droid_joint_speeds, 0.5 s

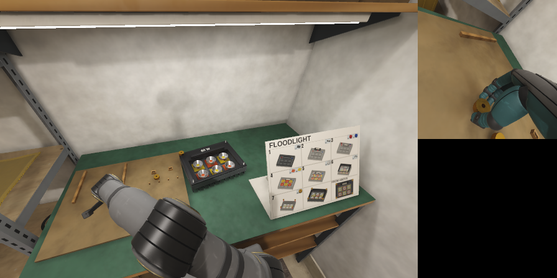R joints -69 34 -31 91 5 24 22, 463 371 39, 0 0 -100, 92 38 0, 22, tips 13 18 104, 18 53 106, 3 52 105. Torso joints 494. Base. Camera 21 133 619, 75 -25 -62, -31 -95 0

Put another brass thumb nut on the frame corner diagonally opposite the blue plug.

[1.08, 0.01, 0.63, -0.49, 0.52, 0.35, -1.39, 0.96, 0.002, 0.025, -0.004, -0.003, -0.020, -0.004, 0.000, -0.001, -0.001, 0.000, 0.000, 0.000, 0.000]
